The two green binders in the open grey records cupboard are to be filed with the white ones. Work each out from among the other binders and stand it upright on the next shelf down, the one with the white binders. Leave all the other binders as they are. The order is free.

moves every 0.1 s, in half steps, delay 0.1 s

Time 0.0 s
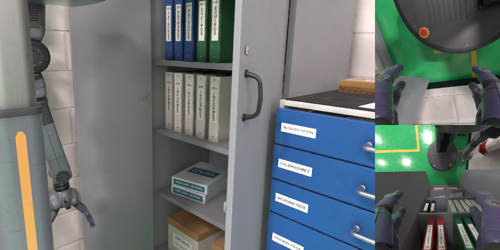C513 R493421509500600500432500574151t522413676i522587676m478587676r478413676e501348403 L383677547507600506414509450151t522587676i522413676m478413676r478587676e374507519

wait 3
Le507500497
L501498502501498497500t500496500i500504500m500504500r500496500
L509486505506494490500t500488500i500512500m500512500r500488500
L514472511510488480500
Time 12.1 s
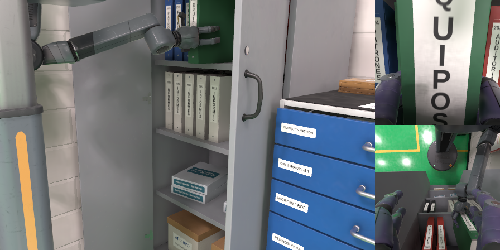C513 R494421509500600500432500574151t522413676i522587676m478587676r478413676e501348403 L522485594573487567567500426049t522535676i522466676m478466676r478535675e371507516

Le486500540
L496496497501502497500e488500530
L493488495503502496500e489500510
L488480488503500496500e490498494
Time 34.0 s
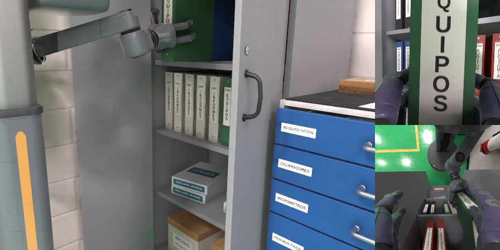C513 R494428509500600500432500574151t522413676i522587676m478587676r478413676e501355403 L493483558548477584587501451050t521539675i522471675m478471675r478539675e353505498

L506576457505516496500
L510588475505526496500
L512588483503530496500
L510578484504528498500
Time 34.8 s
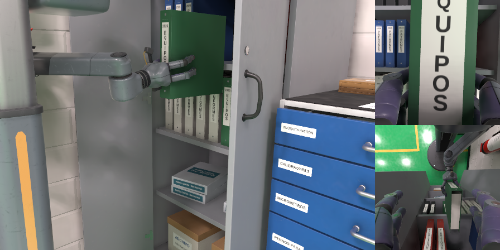C513 R494428509500600500432500574151t522413676i522587676m478587676r478413676e501355403 L497514546570476567569500428050t521539675i522471676m478471675r478539675e345505515

L500496500
hold
hold
L500494500505500496500
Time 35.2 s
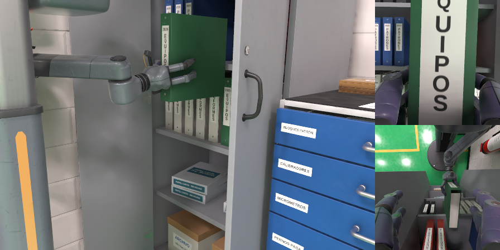C513 R494428509500600500432500574151t522413676i522587676m478587676r478413676e501355403 L497515546571476566568500427050t521539675i522471676m478471675r478539675e346506515

hold
R497510499e500510500 L498504501e503512510
R497526499e500528500 L498520501e502528508
R499540498e500540500 L500536500502500495500e502542508
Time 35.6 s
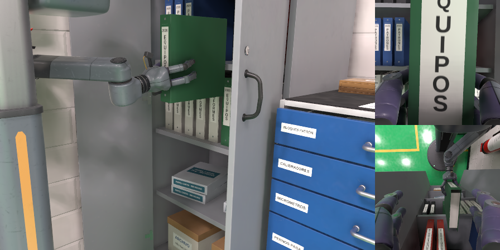C513 R494430509500600500432500574151t522413676i522587676m478587676r478413676e501356403 L497517546571475566568500427050t521539675i522471676m478471675r478539675e346506516

R499548498e500542500 L500542500e503544507
R499548498e500540500 L500544500e503542507
R497542499e500540500 L500538500e503542505
R497530499e499542498 L500524500e499540503
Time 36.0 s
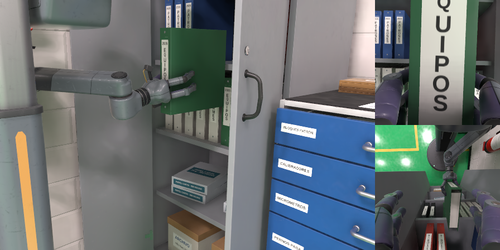C513 R494440509500600500432500574151t522413676i522587676m478587676r478413676e501364403 L497528546571475566568500427050t521539675i522471676m478471675r478539675e346515517

Re499528498 Le498526505
hold
hold
hold
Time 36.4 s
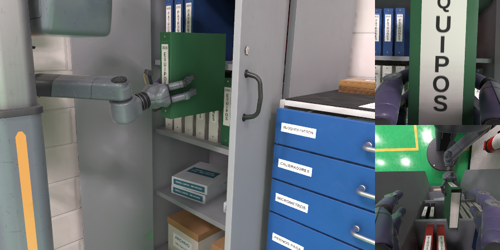C513 R494443509500600500432500574151t522413676i522587676m478587676r478413676e501370403 L497530546571475566568500427050t521539675i522471676m478471675r478539675e346521517

hold
hold
Le503504525
Le508506547
Le512508570
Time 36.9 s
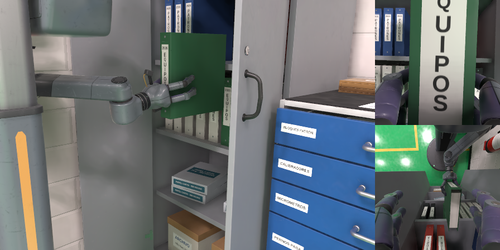C513 R494443509500600500432500574151t522413676i522587676m478587676r478413676e501370403 L497530546571475566568500427050t521539675i522471676m478471675r478539675e346521520

Le512506565
Le514504556
R498500496 L499496498e517504558
L504506494e518504533
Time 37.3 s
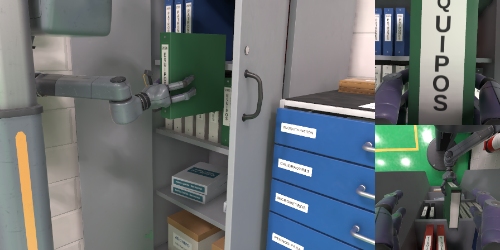C513 R494443509500600500432500574151t522413676i522587676m478587676r478413676e501370403 L497530546570475566568500427050t521539675i522471676m478471675r478539675e349522532

L508520489e521508506
L514536484e527512491
L519550480503498496500e535514485
L524564473502498499500e546518480
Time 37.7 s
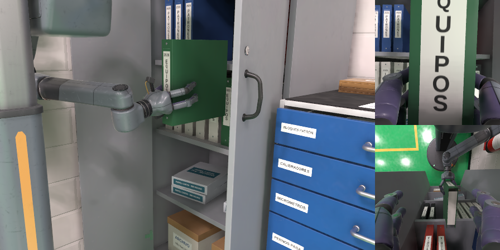C513 R494443509500600500432500574151t522413676i522587676m478587676r478413676e501370402 L499537543570474566569500427050t521539675i522471676m478471675r478539675e352523532

L529576468e553518476
L530582465e561518475
L532580469501498497500e567514474
L546572484e576512479
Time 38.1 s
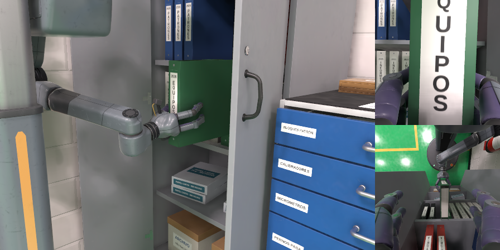C513 R494443509500600500432500574151t522413676i522587676m478587676r478413676e501370402 L505555536570475567569500428050t521539675i522471676m478471675r478539675e364527526

L559560507e581510488
L567534532e572504503
L567510550e560500513
L564496558e553498519
